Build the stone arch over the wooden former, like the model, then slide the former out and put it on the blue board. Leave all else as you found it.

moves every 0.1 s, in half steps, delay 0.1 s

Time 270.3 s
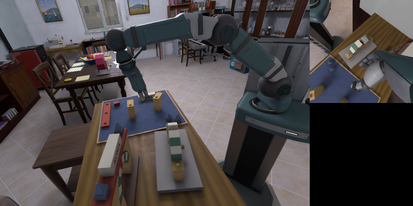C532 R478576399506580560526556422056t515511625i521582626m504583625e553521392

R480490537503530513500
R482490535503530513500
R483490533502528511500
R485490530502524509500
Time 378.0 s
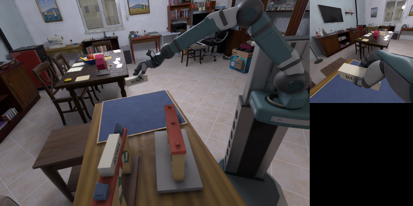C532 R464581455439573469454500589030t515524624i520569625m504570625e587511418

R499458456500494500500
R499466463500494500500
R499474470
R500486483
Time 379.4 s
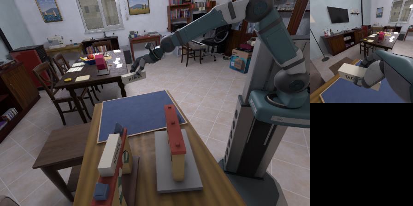C532 R464572442442573464447500585030t515524624i520569625m504570625e592507415

R500498497t504521494 B471499547
B466498553
B461498560
B457497566
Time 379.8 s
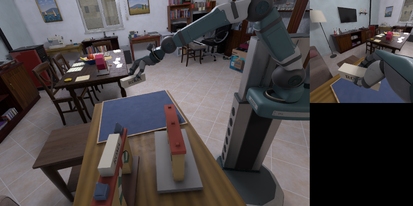C532 R465572427449573455435500576030t516524624i520569625m504570625e596507422

B454497570
R500498497 B451497574
R502498499500500500500 B448496578
B447496581
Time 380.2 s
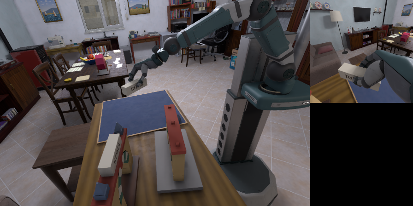C532 R469572411458573446422500562030t516524624i520569625m504570625e599507429

B447496581
R500498500 B448496579
B448496579
B450496575
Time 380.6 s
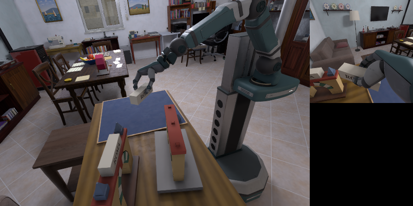C532 R479572391472573438409500541030t516524624i520569625m504569625e601507441

B452496572
B456497567
B460497560
B464497555
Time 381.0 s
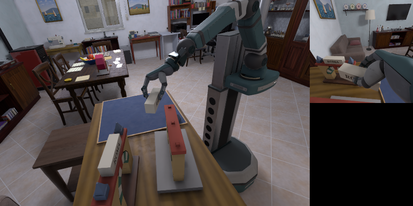C532 R494572375488573433402500517030t516524624i520569625m504570625e599507454

R500498500 B469498547
B474498537
R500498500t501521494 B479499529
B485499521
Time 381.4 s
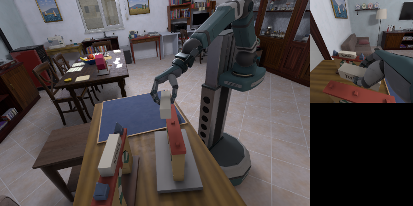C532 R502572368497573432400500505030t516524624i520569625m504569625e597507458

B492499513
R500498502
hold
hold
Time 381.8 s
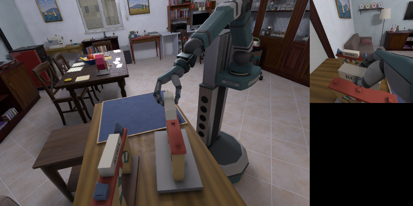C532 R504572367500573432400500501030t515524624i520569625m504570625e596507461

hold
hold
hold
hold
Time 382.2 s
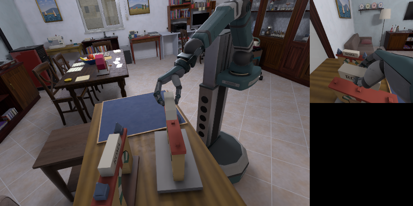C532 R505572366500573432400500501030t515524624i520569625m504570625e596507461

hold
hold
B496500500
B490500500
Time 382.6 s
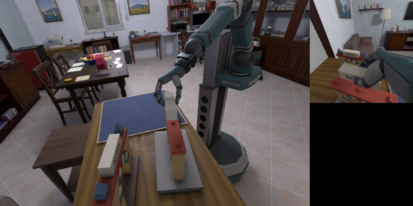C532 R505572366500573432400500500030t515524624i520569625m504570625e596507461

B489500498
hold
hold
hold
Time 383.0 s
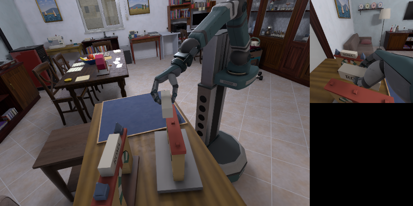C532 R502572370500573432400500501030t515524624i520569625m504570625e594507463

hold
hold
hold
R517510491502496502500 B500500500
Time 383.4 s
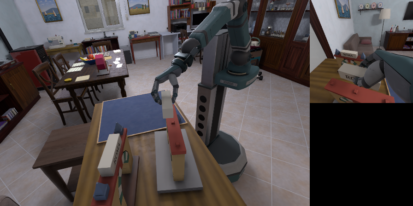C532 R503572369500573432400500501030t515524624i520569625m504570625e594507463

R529524486502492502500
R527536488502494502500
R517542493500496502500
R506540496
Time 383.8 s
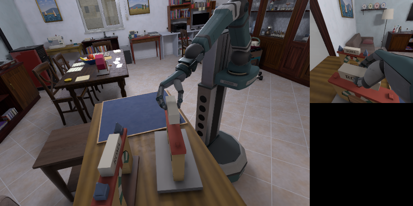C532 R507578367501574433400499497030t515524624i520569625m504570625e595508462

R502532498
R502518500
hold
hold
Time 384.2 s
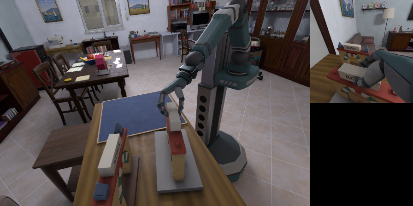C532 R508584366501574433400498496030t515524624i520569625m504570625e593509460

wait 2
R500504500
R500510500
R500514500
R500512502
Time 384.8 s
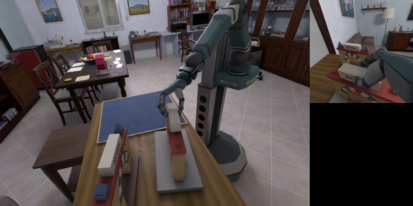C532 R507586366501574433400498496030t515524624i520569625m504570625e593510459

R500510502
R500506502
R500504500
hold
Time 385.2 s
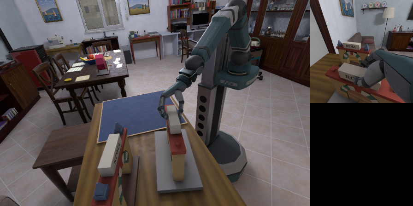C532 R507588366501574433400498496030t515524624i520569625m504570625e592511459

hold
hold
hold
Rt503521494i501486497m500492497
R502496502
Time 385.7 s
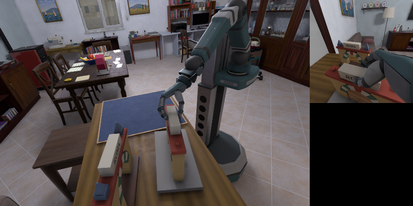C532 R507588366501574433400498496030t515524624i521569625m504570625e592511459

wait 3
Rt501511498i499493499m500496499
Rt499500500i499500500m500499500
Rt500498500i500502500m500502500
Rt500496500i501504500m500504500
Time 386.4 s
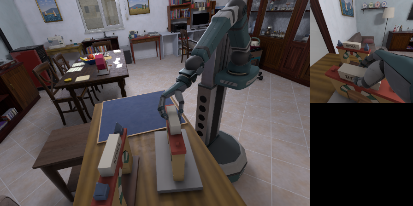C532 R507588367501574433400498496033t515522624i521570626m503570625e592510459

Rt501493500i501508500m500508500
Ri500508500
Rt500496500i499504500m501504500
R500502500
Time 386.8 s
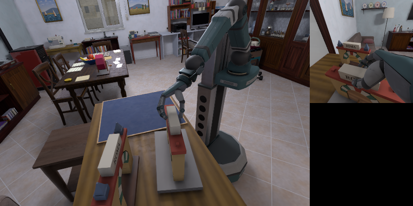C532 R507588367501574433400498496045t515517624i522577626m503577625e592510459

hold
hold
R500490500
R500476500
R504458500502498502500
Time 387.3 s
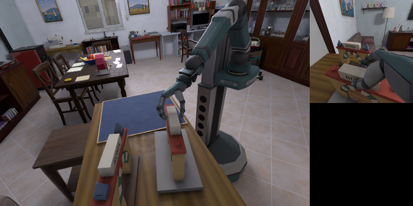C532 R507587366501574433400498496047t515516624i521578626m504578625e592510459

R510442501504496502500
R530438502508492505500
R558448506514484507500
R576464509519476509500
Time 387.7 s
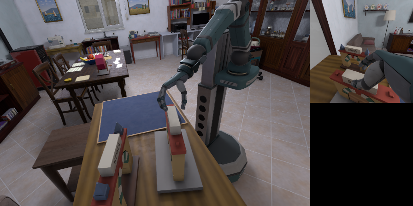C532 R512575367503577436400496491047t515516624i521578626m504578625e599504464

R583480512521474512500
R583492512521472512500
R583498516521472512500
R581498518519472511500
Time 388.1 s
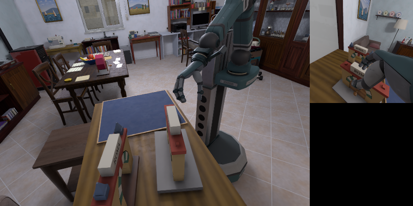C532 R527572370506585448404491474047t515516624i521578626m504578625e607500469

R575498517519474509500
R567498517517476509500
R559498516516478507500
R551498516514482507500
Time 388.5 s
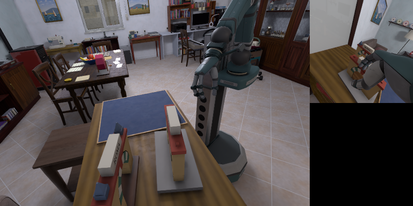C532 R543571375507592461412488454047t515516624i521578626m504578625e615496476

R543500513510484507500
R535500511508486505500
R529500510508490503500
R520498507506492502500
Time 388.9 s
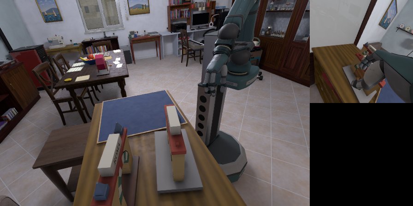C532 R553571379507595470420487442047t515516624i521578626m504578625e620494481

hold
hold
hold
hold
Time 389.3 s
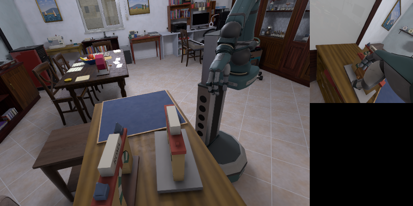C532 R555571380506596472421488440047t515516624i521578626m504578625e620494482

B499500499
B492500492
R500500500 B478500480
R496500504 B463501465
B451502453
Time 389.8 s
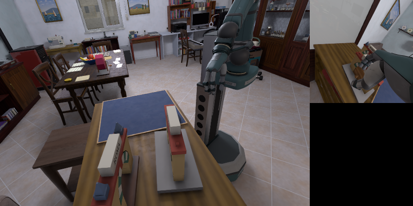C532 R550571384506596473420488441047t515516624i521578626m504578625e617494485

B444503446
B443503447
B447503451
B456502460
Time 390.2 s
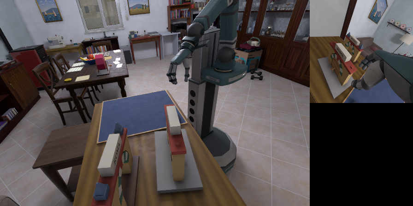C532 R517571415502596472412488454047t515516624i521578626m504578625e600494503

B468501472
B483501485
R504500497
hold
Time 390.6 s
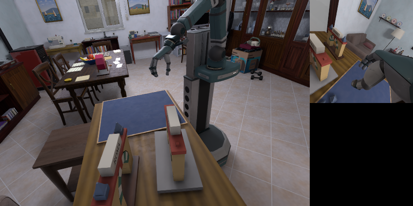C532 R500571437499596471408488463047t515516624i521578626m504578625e590494517

hold
hold
hold
hold
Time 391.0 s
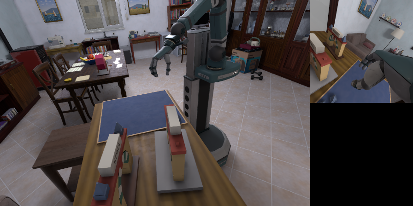C532 R501571436499596472408488463047t515516624i521578626m504578625e591494517

R507516495504494501500t500501500m500499500 B500500500
R515532491509488502500
R522546486513482506500
R527556482516476507500
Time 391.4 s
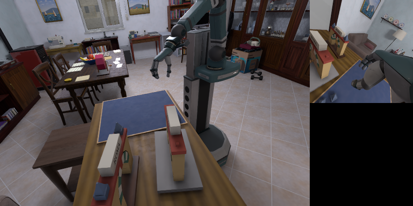C532 R502575435499597475410488458046t515516624i521578626m504578625e590494516

R531568482518472507500
R535574479520470506500
R537576479520470508500
R537574480518468509500
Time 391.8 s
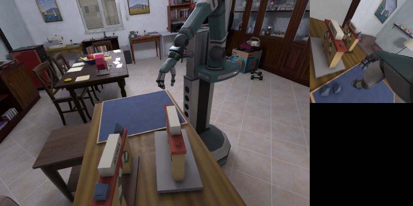C532 R508589432498599488421491440046t515517624i521578626m504577625e586496511

R535570481518470509500
R533568483516472507500
R529566484513474506500
R526562487511478506500
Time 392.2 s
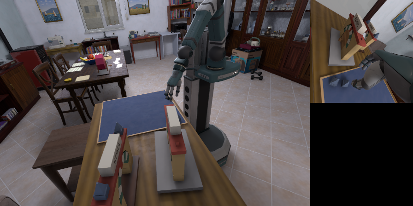C532 R516607428492600501439496421046t515517624i521578626m504577625e581499502

R520558490509482504500
R515554493507488503500
R509544496504494501500
R504534499
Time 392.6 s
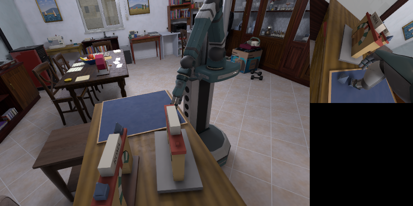C532 R520619427489599507449500414046t515517624i521578626m504577625e577503496

R502518500
hold
R502500500
hold
hold
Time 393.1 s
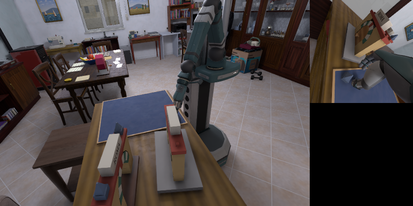C532 R520622427489599507449500414046t515517624i521578626m504577625e576504494

hold
R500518500500498502500
R500540500500496502500
R500552498500498502500
R500554500
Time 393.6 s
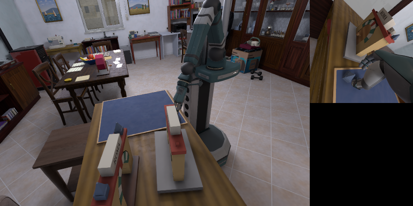C532 R520626427488599507450500413046t515517624i521578626m504577625e574506492

R500548502
R500542500
R500534500
R500526500
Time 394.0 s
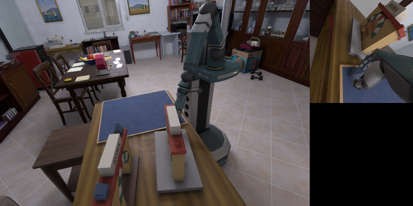C532 R520637427487599507451500413046t515517624i521578626m504577625e569511487

R500514500
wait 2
Ri500500499
hold
R500502500
hold
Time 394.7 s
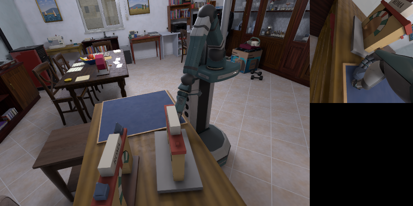C532 R520641426487599507451500413046t515517624i521577625m504577625e568513485

hold
Rt500505500i500496501m500495500
R498500500
Rm500495500
Rt500504500i500494500m500495500
Rt500504500i500493500m500495500
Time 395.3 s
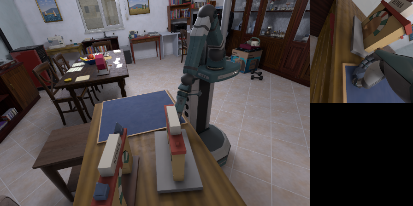C532 R520641426487599507451499413037t515521624i521575626m504572625e568513485

Rt500504500m500495500
Rt500504500i500492499m500495500
Rt500504500i500492499m500495500
Rt500499500i500493500m500500499
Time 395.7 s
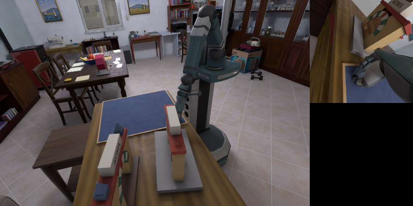C532 R520641426487599507450499413028t516525625i521568626m504567626e567513485

Rt500502499i500499499m500499499
Rt500507498i500497499m500498499
Rt501513497i500494498m500496499
R500498500t501513497i500492498m500495499
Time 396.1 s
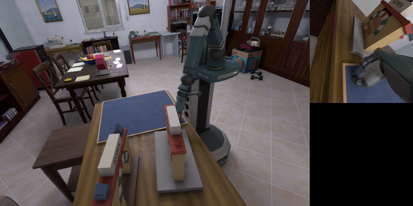C532 R520641426487599507450499413027t515524624i521567625m504566625e567513485

R500486500
R500470500
R496450503
R491436508500502500500
